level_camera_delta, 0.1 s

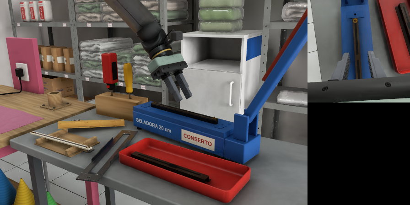R 76 235 834, 42 81 -41, -70 0 -72, 34. Base. Camera 1169, -1 29 96, 100 3 0

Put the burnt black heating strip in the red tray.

R503508503500500499500 B500500500
